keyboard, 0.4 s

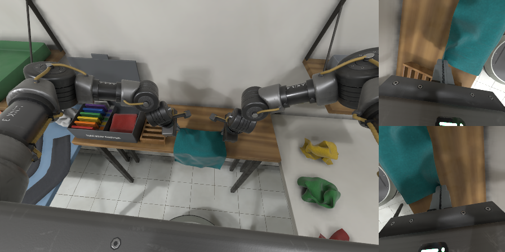R 158 627 413, -9 92 38, 14 -37 92, 2. L -57 626 434, 23 91 34, -2 36 -93, 2. Base. Head 6 54. Camera 680, 0 81 58, 100 0 0

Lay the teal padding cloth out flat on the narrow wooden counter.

R> d4 f8 w41 x2 L> d4 f9 w41 x2
